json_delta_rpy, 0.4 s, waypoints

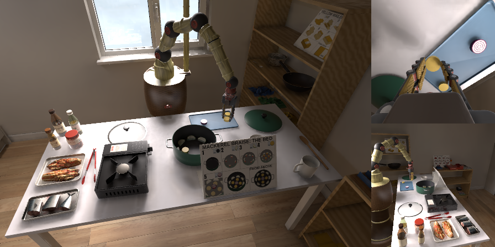R 475 407 102, 0 1 -100, -64 -77 -1, 43. Base. Camera 1608 -87 1022, -76 13 -63, 17 99 -1

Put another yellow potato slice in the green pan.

{"arm": {"position": {"x": 89.5, "y": -100.7, "z": 55.5}, "rotation": {"roll": -0.6, "pitch": 0.0, "yaw": 12.3}, "grip": 0.31}, "base": {"forward": 0.0, "left": -0.2, "turn_left": 0.0}}
